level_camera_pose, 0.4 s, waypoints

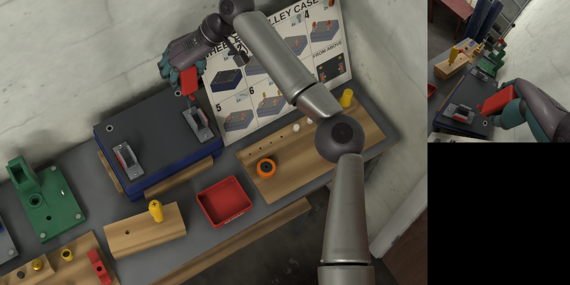R -80 1283 759, -8 100 1, -92 -7 -38, 37, tips 15 20 126, 26 71 125, 5 73 124, -12 84 122, -28 85 110. Base. Camera 2330, -1 91 42, 100 1 0
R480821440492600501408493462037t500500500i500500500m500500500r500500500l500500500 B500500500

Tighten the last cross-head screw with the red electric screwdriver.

R478818439492600501407493463022t504525495i498488497m500488496
